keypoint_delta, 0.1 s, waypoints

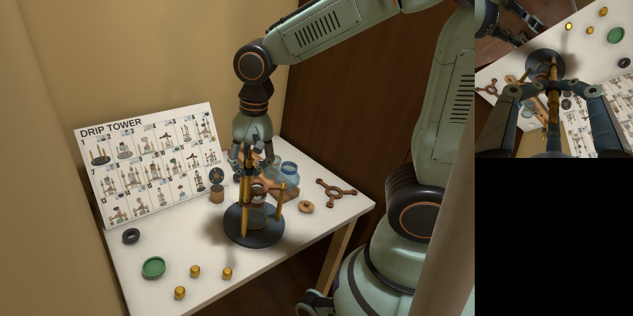R 43 400 542, 0 100 0, -91 0 41, 20, tips 0 -18 147, 15 10 146, -15 9 146. Base. Camera 659, 2 56 83, 100 -4 0

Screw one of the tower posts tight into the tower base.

R500499498480501496522501504t500514493i485490492m515488490 B500500500
